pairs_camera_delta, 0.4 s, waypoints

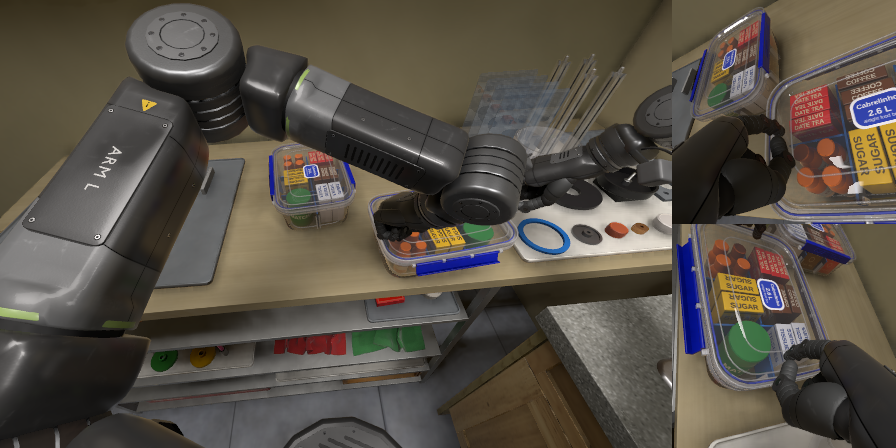R 365 -21 526, 11 71 70, -84 -31 44, 0, tips 33 78 95, 27 113 120, 5 40 64, -10 37 59, -22 38 54. L 123 35 485, 9 72 68, 53 54 -65, 0, tips 33 -78 95, 29 -113 120, 6 -40 64, -10 -38 59, -22 -38 55. Base. Head 19 43. Camera 1335, -3 -68 -73

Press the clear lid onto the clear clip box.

R: position x=-2 y=-9 z=-7 rotation rx=-1.8 ry=+1.4 rz=-1.8 thumb thumb_x=-1 thumb_y=+1 thumb_z=+0 index index_x=+1 index_y=-3 index_z=+1 middle middle_x=+0 middle_y=+0 middle_z=+1 ring ring_x=+0 ring_y=+0 ring_z=+0 little little_x=+0 little_y=+0 little_z=+0 | L: position x=-2 y=-14 z=-10 rotation rx=-3.2 ry=+0.6 rz=-0.4 thumb thumb_x=+0 thumb_y=+0 thumb_z=+0 index index_x=+0 index_y=+3 index_z=+1 middle middle_x=+0 middle_y=+1 middle_z=+0 ring ring_x=+0 ring_y=+0 ring_z=+1 little little_x=+0 little_y=+0 little_z=+0 | base forward=+0 left=+0 turn_left=+0.1
